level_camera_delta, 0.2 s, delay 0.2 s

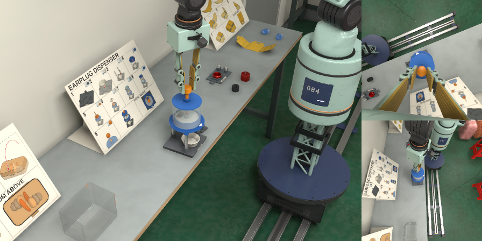R 26 862 1293, -1 100 2, -87 0 -49, 32. Base. Camera 1141, 0 62 78, 100 0 0

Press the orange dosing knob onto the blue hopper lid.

R501504499498500499490 B500500500
